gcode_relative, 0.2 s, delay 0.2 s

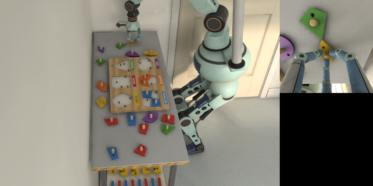R 407 -233 776, 0 0 -100, -52 -86 0, 20, tips 0 -19 146, 16 9 146, -16 9 146. Base. Camera 568 1567 1952, -9 -74 -67, -99 11 1

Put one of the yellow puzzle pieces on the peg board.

G91 G1 X0.0 Y0.0 Z0.0 A0.0 B0.0 C0.0 S7.6
M100 (thumb) 0.0 3.9 -0.2
M100 (index) -3.2 -1.5 -0.2
M100 (middle) 2.9 -1.8 -0.2
